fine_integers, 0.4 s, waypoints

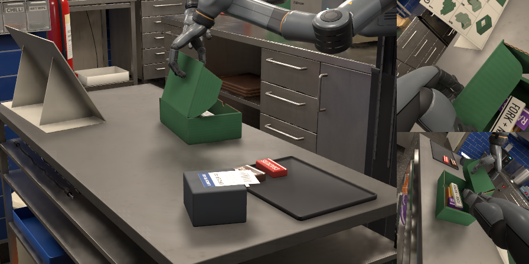R 488 -292 1026, 4 7 -100, 41 91 8, 28, tips 58 103 74, 33 142 97, 6 153 101, -22 144 97. L 610 12 1023, -16 5 -99, -96 23 16, 42, tips 16 -15 124, 26 -76 125, 6 -71 124, -14 -68 121. Base. Camera 1140 1725 1404, -29 -91 -30, -95 31 -1
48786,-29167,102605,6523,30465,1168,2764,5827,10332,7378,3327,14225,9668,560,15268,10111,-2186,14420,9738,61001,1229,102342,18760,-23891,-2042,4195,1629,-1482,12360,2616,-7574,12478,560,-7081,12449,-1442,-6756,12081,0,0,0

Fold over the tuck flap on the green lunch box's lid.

56301,-27410,107005,8398,30217,43,2811,5810,10374,7400,3329,14233,9658,560,15270,10107,-2187,14432,9685,61476,1074,104342,18952,-23065,-2775,4631,1740,-1203,12378,2619,-7717,12498,560,-7309,12469,-1443,-7013,12081,-13,1,1
